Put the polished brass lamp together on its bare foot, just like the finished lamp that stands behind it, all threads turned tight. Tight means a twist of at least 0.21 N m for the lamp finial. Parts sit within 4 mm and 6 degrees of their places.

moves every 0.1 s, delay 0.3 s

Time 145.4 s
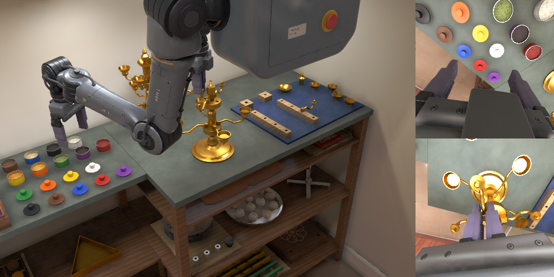C534 R487676567500600499547501588011e536569607 L390693533500600500536500593094e462658482

R504503502
R502503501
R500502500
R500502500
R500503500
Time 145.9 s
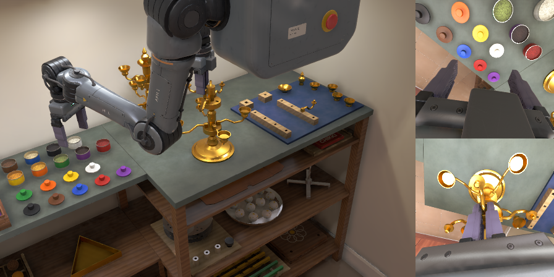C534 R489677568500600499547501588011e538570608 L390693533500600500536500593094e462658482

R500504500
R500499500
hold
hold
hold
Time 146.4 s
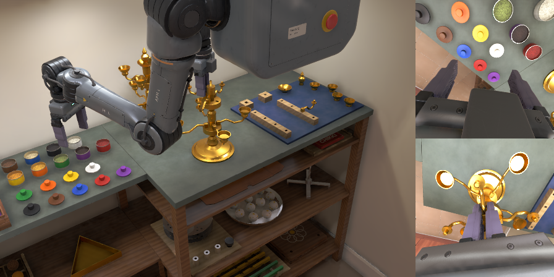C534 R489679568500600499547501588011e538571608 L390693533500600500536500593094e462658482

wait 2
R499500500
R499501500
R499502500
R500503500
R500503500
R499503500
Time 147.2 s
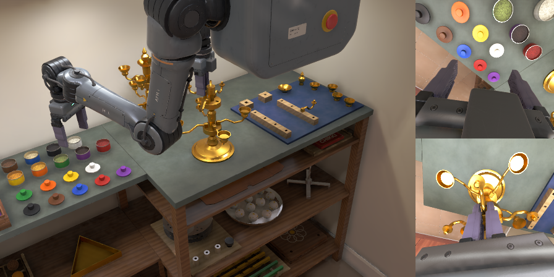C534 R489678568500600499547500588011e538570608 L390693533500600500536500593094e462658482

R499503500
R499503500
R500502500
R500502500
R499503500
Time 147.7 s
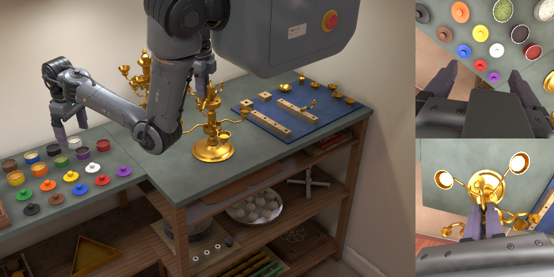C534 R489680568500600499547500588011e537572608 L390693533500600500536500593094e462658482

R499503500
R499502500
R500502500
R500503500
hold
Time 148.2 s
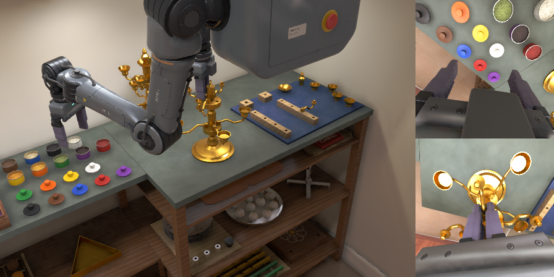C534 R489681568500600499547500588011e537573608 L390693533500600500536500593094e462658482

R500503500
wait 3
R501503500
R500502499
hold
R499503500
hold
R499502501
hold
R501503501
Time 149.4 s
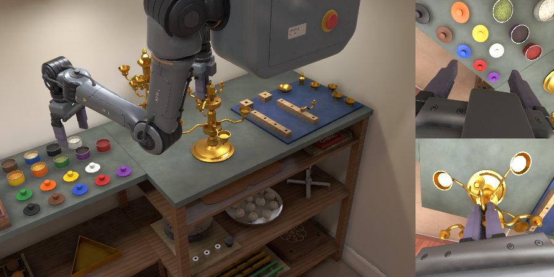C534 R489682568500600500547500588011e537573608 L390693533500600500536500593094e462658482

hold
R501502501
R502502501
R502503500
R502503500
R502503499
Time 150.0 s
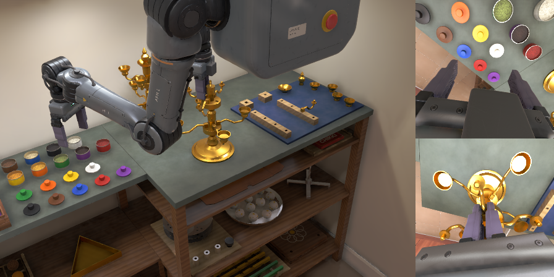C534 R489682568500600499547501588011e537573608 L390693533500600500536500593094e462658482

R502503498
hold
R501503498
R500503497
hold
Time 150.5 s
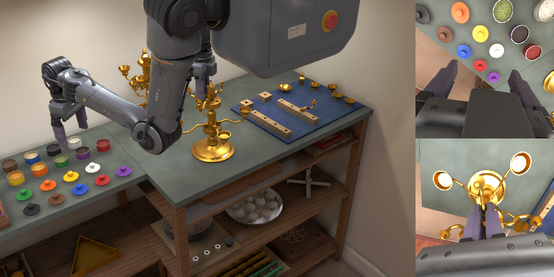C534 R489682568499600500547501588011e537573608 L390693533500600500536499593094e462658482

R499503497
hold
R498503498
R498503499
hold
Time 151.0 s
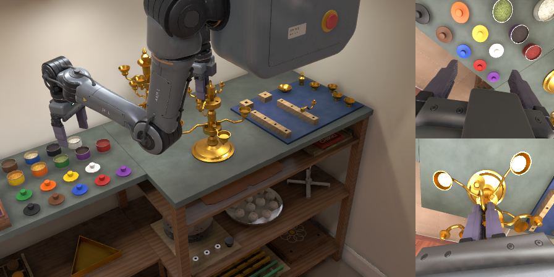C534 R489682568500600500547500588011e537573608 L390693533500600500536499593094e462658482

R499502500
R499502501
R499503502
hold
R501502502500501501500
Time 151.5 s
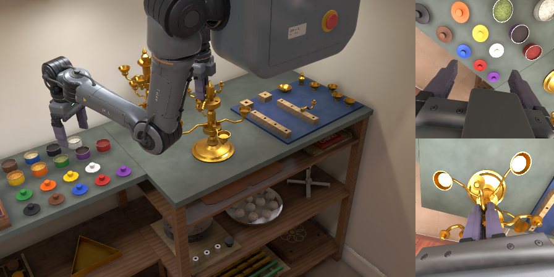C534 R489682568501600500547500588011e536573608 L390693533500600500536500593094e462658482

hold
R502503502
R502503501
R503503501
hold
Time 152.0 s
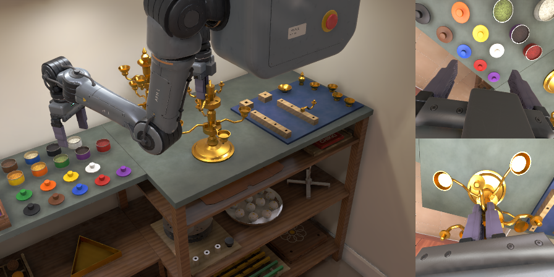C534 R489682568500600499548501588011e538573608 L390693533500600500536500593094e462658482

R503503501
R504503500
hold
R504503499
R504503498
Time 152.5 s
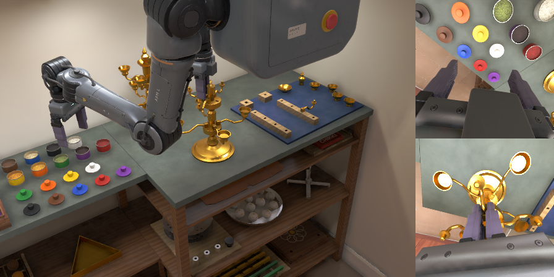C534 R489682568499600499548501588011e538573609 L390693533500600500536500593094e462658482

R503503498
R503503497
R503503497
R502504497
R502504496
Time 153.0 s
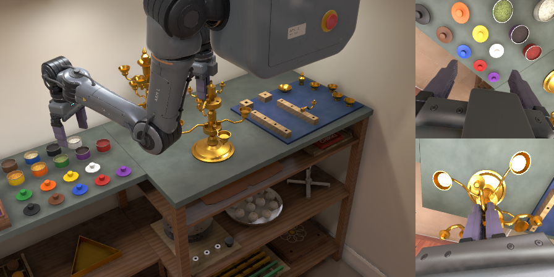C534 R490681568499600499548501588011e538573609 L390693533500600500536500593094e462658482

R501503496
R501503495
hold
R500504496
R499503496
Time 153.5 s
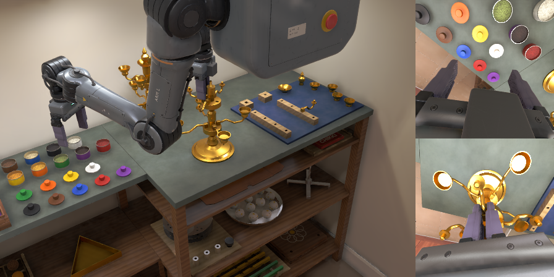C534 R489681568499600500548500588011e537573608 L390693533500600500536499593094e462658482

R498503496
R499503497
R498503498
R498503499
R497503499
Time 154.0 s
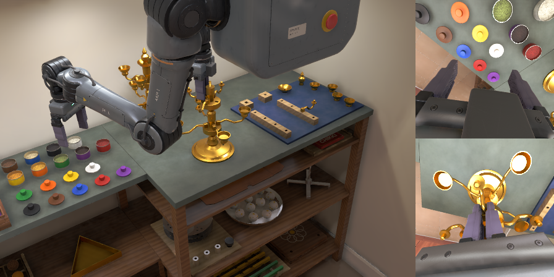C534 R489682567500600500548500588011e536573607 L390693533500600500536499593094e462658482

R498503499
R498503500
R499502501
hold
R500503501
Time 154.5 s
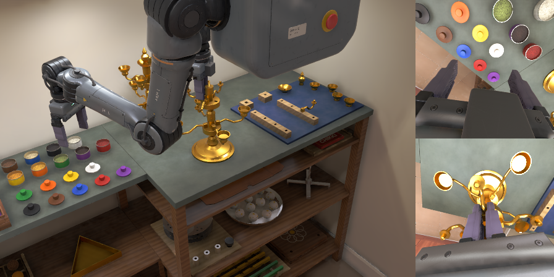C534 R488682568501600500548500588011e536573607 L390693533500600500536499593094e462658482

R501503502
R501503502
R501502502
R501502502
R502503502
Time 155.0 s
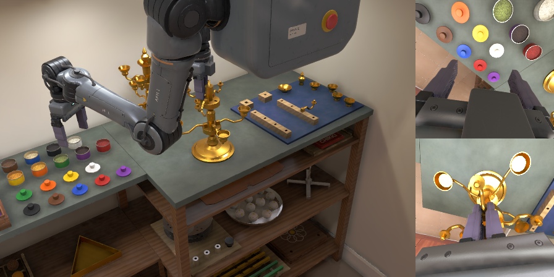C534 R488682568500600499548501588011e537573608 L390693533500600500536500593094e462658482

R502503503
hold
R503503502
hold
R503503502
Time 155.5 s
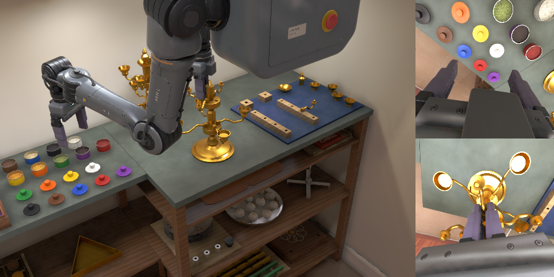C534 R489682569500600498548502588011e538573609 L390693533500600500536500593094e462658482

R504503502
R505503501
hold
R504503500
R505503500
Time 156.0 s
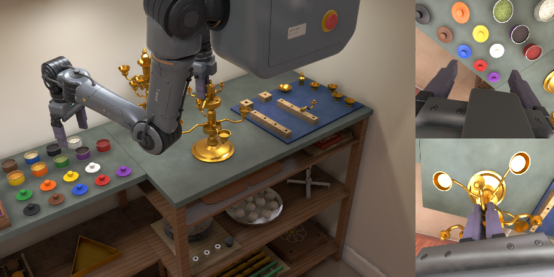C534 R489682569499600498548502588011e539573609 L390693533500600500536500593094e462658482

R505503499
hold
R504504499
R504503498
hold
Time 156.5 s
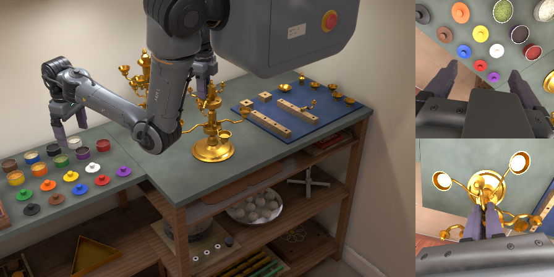C534 R490681568498600499548502588011e539573609 L390693533500600500536500593094e462658482

R503504497
R503504496
hold
R504503496
R503503495
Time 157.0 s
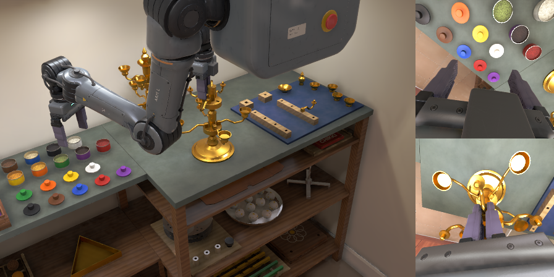C534 R490681568498600500548501588011e539573609 L390693533500600500536500593094e462658482

hold
R502504495
R501504495
hold
R501503496
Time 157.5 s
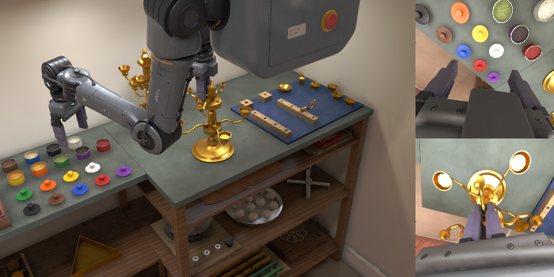C534 R490681567499600500548500588011e538573608 L390693533500600500536499593094e462658482

R500503496
R500503497
R499503497
R498503497
R498503498
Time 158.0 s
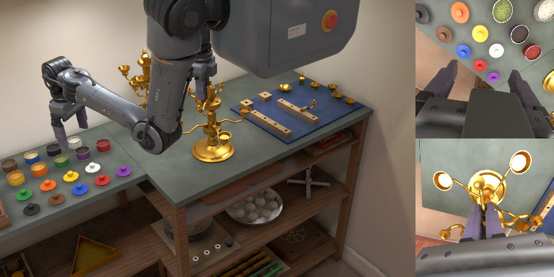C534 R489681567499600500548500588011e537573608 L390693533500600500536499593094e462658482

R498503498
R498503498
R497503499
R497503500
hold
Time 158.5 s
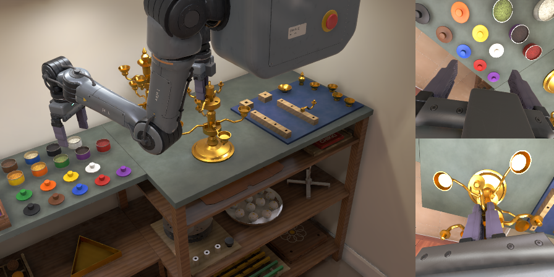C534 R489682567500600500548500588011e536574608 L390693533500600500536499593094e462658482

R499502498
hold
R500503498499499501500
hold
R500502498500499501500
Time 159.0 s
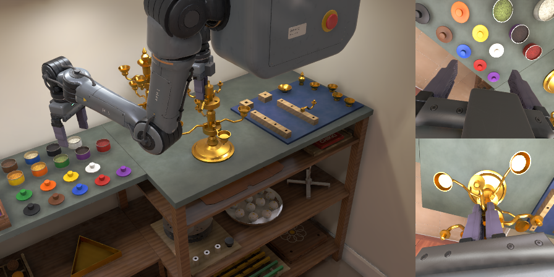C534 R488682568501600500548500588011e536574608 L390693533500600500536499593094e462658482

R499503499
R498503501
hold
R499502502
R499502503500500501500
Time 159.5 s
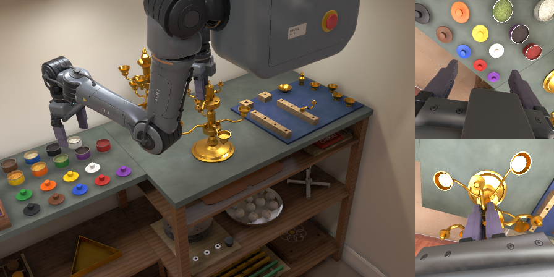C534 R488682568500600500546500589011e536573608 L390693533500600500536499593094e462658482

R499503503
R499502503
R500502503
R501503503
hold
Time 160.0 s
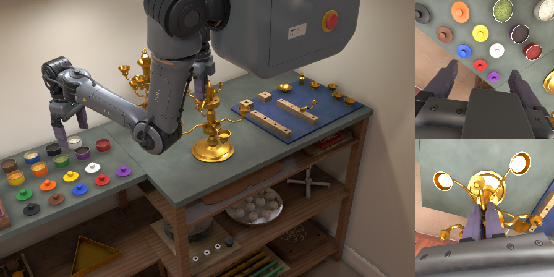C534 R488682568501600499546501589011e537574608 L390693533500600500536500593094e462658482

R502502503
R503502504
R503503503
R503503502
hold
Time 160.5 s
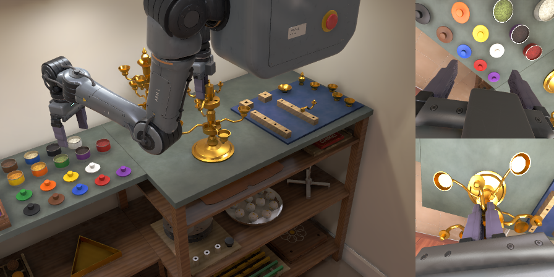C534 R489682569500600498546502589011e538574609 L390693533500600500536500593094e462658482

R504503501
R505503501
hold
R504503501
R504503500
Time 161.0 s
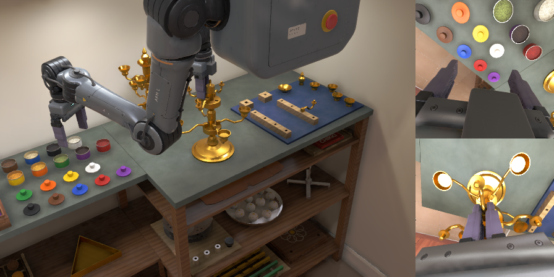C534 R489682569499600499546502589011e539573609 L390693533500600500536500593094e462658482

R505503500
R505503499
hold
R504504499
R504504498
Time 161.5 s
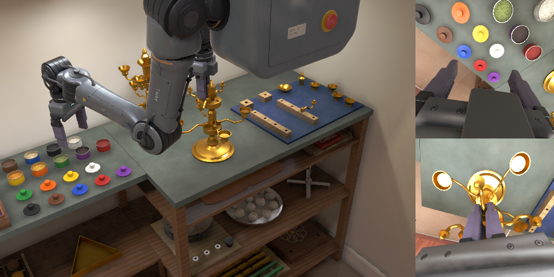C534 R490681569499600499546502589011e539573609 L390693533500600500536500593094e462658482

hold
R504503497
R503503496
hold
R502504496
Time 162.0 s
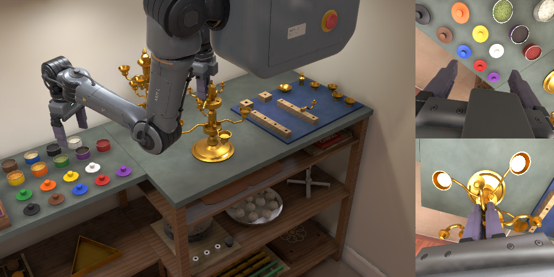C534 R490681568498600500546501589011e539573609 L390693533500600500536500593094e462658482

R501504496
hold
R501503497
hold
R500503498
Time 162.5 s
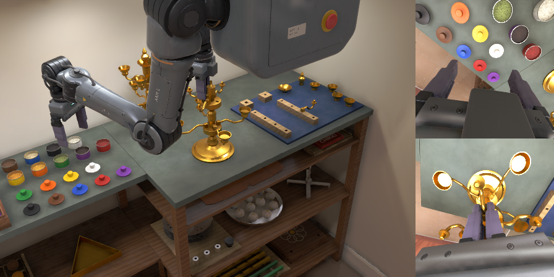C534 R489681568499600500546500589011e538574608 L390693533500600500536499593094e462658482

hold
R501503499
R500503498
hold
R500503498
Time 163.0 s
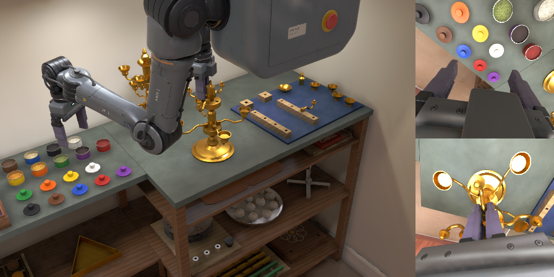C534 R489682568500600500546500589011e537574608 L390693533500600500536499593094e462658482

R501503499
hold
hold
R500503499499501500500
R499503499499500500500
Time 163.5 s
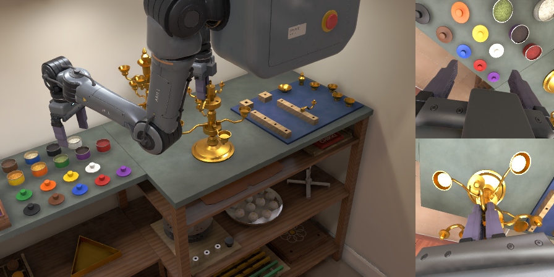C534 R489682568500600500546500589011e537574608 L390693533500600500536499593094e462658482

R500503499500497500500
hold
R500503500
R500502500499502501500
R501503500499504501500
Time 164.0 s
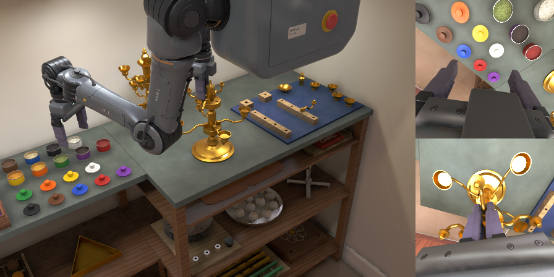C534 R489682568500600500545500590011e537574608 L390693533500600500536500593094e462658482

R501503500500502500500
R500503499500498500500
R500503499500496500500
R501503499
R501502499500501500500
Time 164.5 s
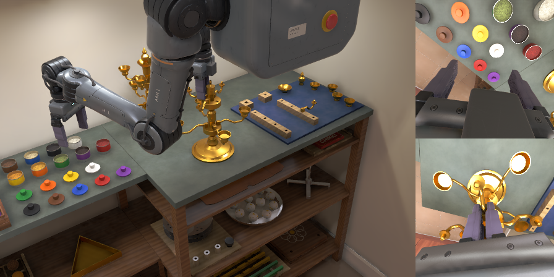C534 R489682568500600499547501588011e538574609 L390693533500600500536500593094e462658482

hold
hold
R500500500
hold
hold
hold
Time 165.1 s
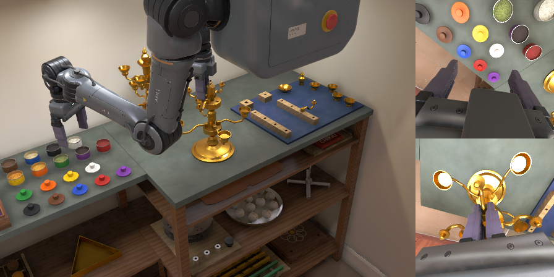C534 R489682568500600499545501589011e538574608 L390693533500600500536500593094e462658482

R500500500500500500510
hold
hold
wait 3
R500499500
R500494500
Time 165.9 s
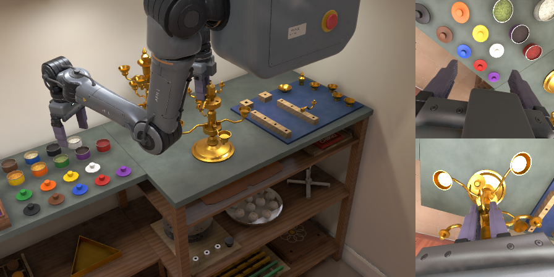C534 R489682568500600499545501589021e538574608 L390693533500600500536500593094e462658482

R500487500
R501477503
R503470508500499500506
R509474517500498500500
R516485525500496500500
R524497533500492500500
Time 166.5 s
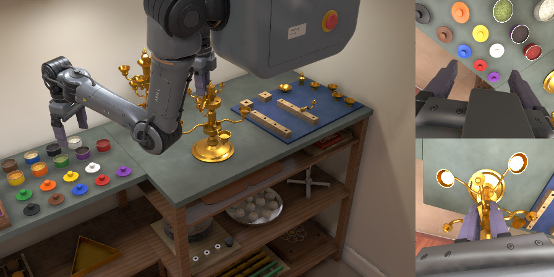C534 R489676568500600499545501589021e539570609 L390693533500600500536500593094e462658482

R529508539500488500500e538495515
R533516542500485500500
R534521542500483500500
R536523539500482500500
R539524536500482501500e546518509
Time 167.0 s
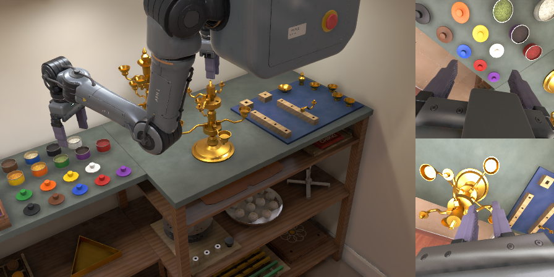C534 R499670583500600499534501594027e555563616 L390693533500600500536499593094e462658482

R542525531499482501500e552527507
R545525527500482500500e554529504
R546524523501482500500e551523499 Le501496499
R548525519500482501500e550520494
R550525513500482501500e549516491
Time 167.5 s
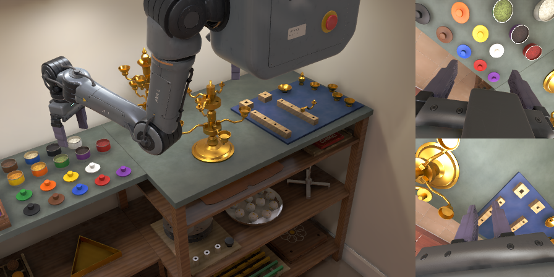C534 R520682604499600498501502600027e580571621 L390693533500600500536499593094e462658482

R551523509500483500500e548515488
R551523505500482500500e548516484
R552523501500482501500e547515480
R553524499500484501500e544509479
R552525498500486500500
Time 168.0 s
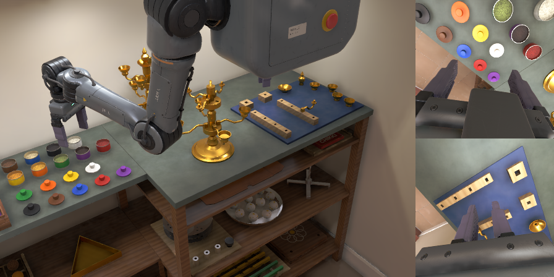C534 R547696613499600498468502595027e607582617 L390693533500600500536499593094e462658482

R547525498501490500500
R541525498501494500500
R528523498500497500500
R515518499e506509494
R505509500
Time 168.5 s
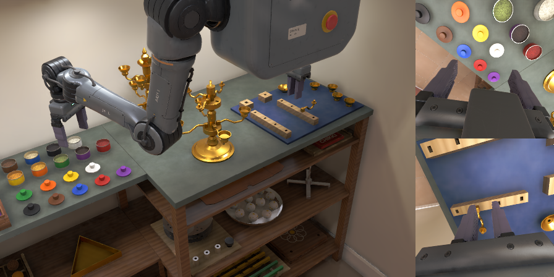C534 R576709613499600498444501583027e629587607 L390693533500600500536499593094e462658482

hold
R500500501
R500500500
R500501500
R499507500500500501500
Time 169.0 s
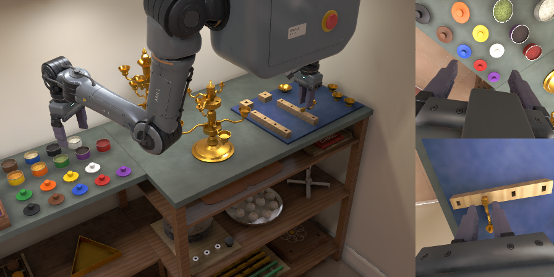C534 R584717612499600498442501581027e632590604 L390693533500600500536500593094e462658482

R498513501499500502500
R499514500
R499511500
R500506500
R500502500
hold
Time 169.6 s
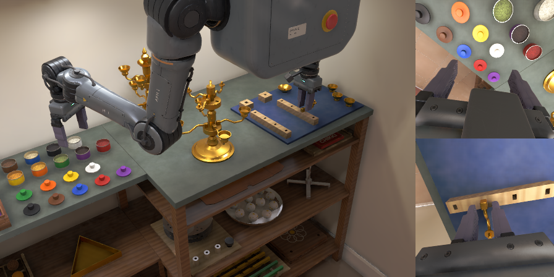C534 R584721612497600497442501581027e630592605 L390693533500600500536500593094e462658482

R500500500500500500473
hold
hold
hold
hold
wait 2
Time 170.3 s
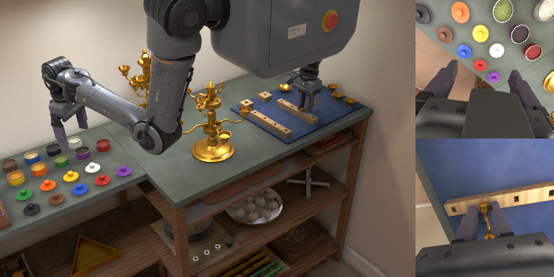C534 R584723612497600497442501581027e629593605 L390693533500600500536500593094e462658482

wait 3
R500488500
R499476500
R493472496500501500500
R484472489500502499500
R472471481500507499500
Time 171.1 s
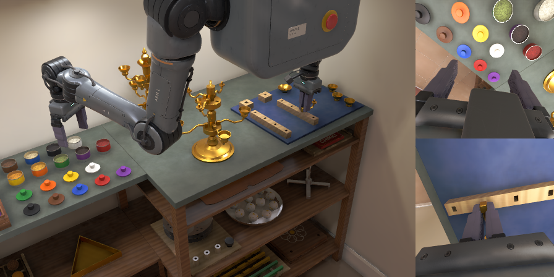C534 R584721612497600497442501581011e631592605 L390693533500600500536500593094e462658482

R463471474500514499500
R458473471500519499500e479500515
R457475470500522499500e470501519
R457476470500524499500e463504520
R457476470500525499500e456505520
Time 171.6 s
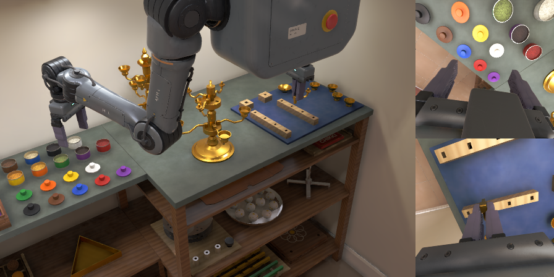C534 R572705604498600498452501588011e631588605 L390693533500600500536500593094e462658482

R457476470500525499500e450503520
R456477470500525499500e443502519
R456477469500525499500e436501515
R456477469500525499500e429489512
R456478470500525499500e424477507
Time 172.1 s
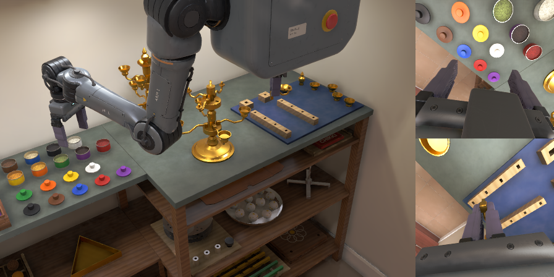C534 R549691588499600499494501600011e610590616 L390693533500600500536500593094e462657482

R455479472500523499500e424472499
R456481474500517500500e432475491
R460486478500511500500e444478488
R469493486e459482488
R478499493e475491491
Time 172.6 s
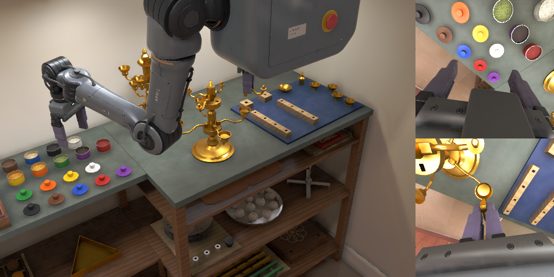C534 R524679572500600500538500592011e571582620 L390693533500600500536500593094e462658482

R489501498e490499496
R496500499e496499498
Re500500500
hold
hold
